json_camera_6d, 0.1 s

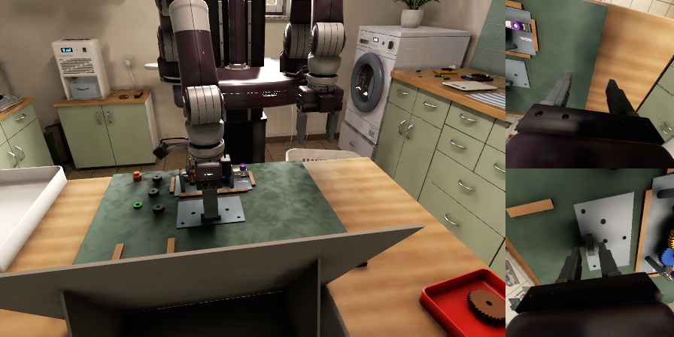R -91 80 644, -1 87 50, -17 -49 85, 34. L 155 -78 741, -1 87 49, 99 -7 15, 65. Base. Camera 444, 1 -87 -49
{"right": {"position": [-0.091, 0.080, 0.644], "rotation": [-0.985, 0.078, -0.157, -0.175, -0.489, 0.854], "gripper": 0.034}, "left": {"position": [0.155, -0.078, 0.741], "rotation": [-0.168, -0.488, 0.857, 0.986, -0.074, 0.151], "gripper": 0.065}, "base": [0.000, 0.000, 0.000]}

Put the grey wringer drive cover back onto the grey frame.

{"right": {"position": [-0.092, 0.086, 0.647], "rotation": [-0.985, 0.082, -0.154, -0.175, -0.484, 0.857], "gripper": 0.027}, "left": {"position": [0.155, -0.078, 0.741], "rotation": [-0.168, -0.488, 0.856, 0.986, -0.074, 0.151], "gripper": 0.065}, "base": [0.000, 0.000, 0.000]}
